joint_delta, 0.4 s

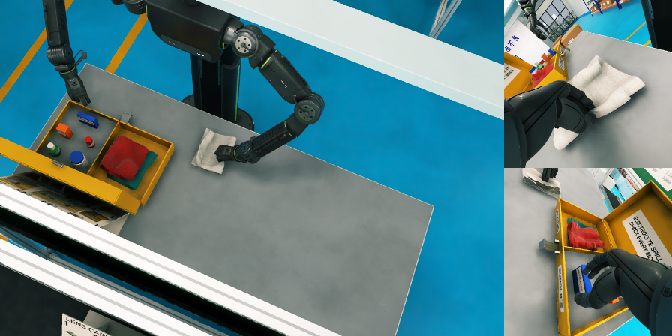R joints 78 93 -110 120 92 -33 -33, 355 -342 157, -6 -6 -100, 64 76 -9, 35, tips 13 15 104, 20 63 105, 5 62 105, -8 34 56, -18 32 50. L joints 38 69 -91 104 114 -27 -88, 300 232 13, 0 -7 -100, -5 100 -7, 1, tips 14 -34 102, 20 -49 105, 5 -48 104, -9 -36 47, -18 -35 43. Torso joints 837. Base. Camera 1027 550 1894, -36 -10 -93, -40 91 6

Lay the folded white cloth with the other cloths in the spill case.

R500501500501500500500499t500500500i500500500m500500500r500500500l500500499 L524530499539473483537499t501484494i499510497m500508497r500500500l500500500 B500500500
